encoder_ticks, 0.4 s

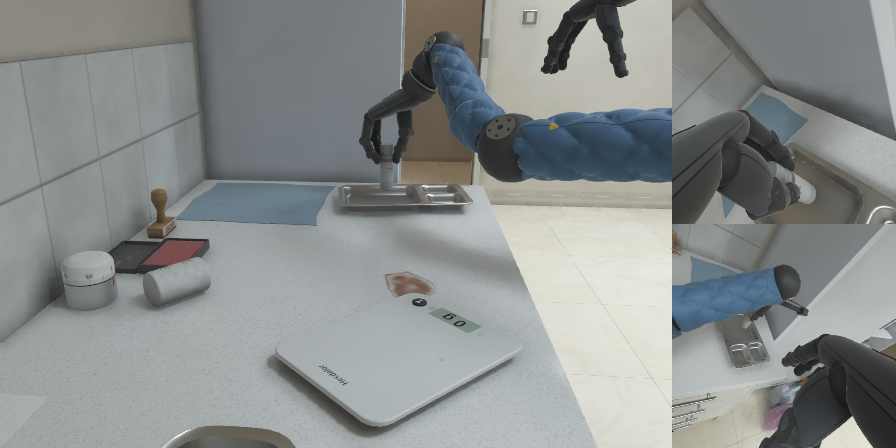R joints 133 1 -82 95 -91 98 -86, 423 85 268, 0 0 -100, 100 0 0, 96, tips 17 -13 122, 29 106 124, 6 107 125, -18 107 121. L joints 84 14 -46 60 24 -94 51, 734 211 92, 0 0 -100, -89 -45 0, 14, tips 17 -32 123, 25 -60 124, 6 -64 124, -13 -57 121. Torso joints 301. Camera -95 998 345, 74 -59 -33, -62 -78 -1
3562,2062,1114,3130,1014,3164,1065,96,17,-13,122,29,106,124,6,107,125,-18,107,121,2999,2205,1523,2732,2316,983,2634,14,17,-32,123,25,-60,124,6,-64,124,-13,-57,121,301

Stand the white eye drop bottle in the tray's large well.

3562,2062,1114,3130,1014,3164,1065,96,17,-13,122,29,106,124,6,107,125,-18,107,121,2983,2197,1519,2719,2304,1002,2645,0,16,-37,122,25,-59,124,6,-59,123,-14,-57,121,301
